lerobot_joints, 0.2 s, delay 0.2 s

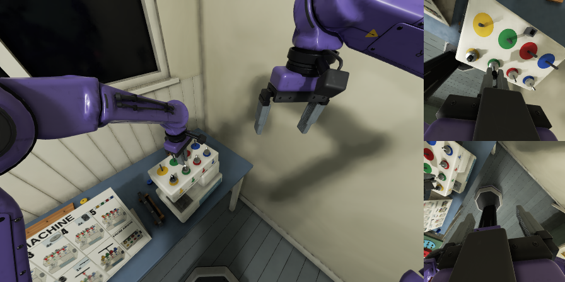R joints 152 41 69 98 7 -134 105, 389 -170 1267, 0 0 -100, 0 -100 0, 94. L joints 154 -5 19 99 12 -64 103, 494 104 1028, 0 0 -100, 90 -44 0, 12. Torso joints 744. Base. Camera 133 -4 1465, 73 -2 -68, -3 -100 0
{"right_j1.pos": 151.8, "right_j2.pos": 41.2, "right_j3.pos": 68.9, "right_j4.pos": 98.0, "right_j5.pos": 7.4, "right_j6.pos": -134.5, "right_j7.pos": 104.9, "right_grip.pos": 100, "left_j1.pos": 153.7, "left_j2.pos": -5.3, "left_j3.pos": 18.9, "left_j4.pos": 98.6, "left_j5.pos": 12.5, "left_j6.pos": -64.1, "left_j7.pos": 103.1, "left_grip.pos": 13, "t1.pos": 744.1, "forward.pos": 0.0, "left.pos": 0.0, "turn_left.pos": 0.0}

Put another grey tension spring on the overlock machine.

{"right_j1.pos": 151.8, "right_j2.pos": 41.3, "right_j3.pos": 68.9, "right_j4.pos": 98.0, "right_j5.pos": 7.4, "right_j6.pos": -134.4, "right_j7.pos": 104.8, "right_grip.pos": 100, "left_j1.pos": 153.7, "left_j2.pos": -5.6, "left_j3.pos": 19.8, "left_j4.pos": 99.0, "left_j5.pos": 12.5, "left_j6.pos": -63.5, "left_j7.pos": 102.7, "left_grip.pos": 0, "t1.pos": 744.1, "forward.pos": 0.0, "left.pos": 0.0, "turn_left.pos": 0.0}
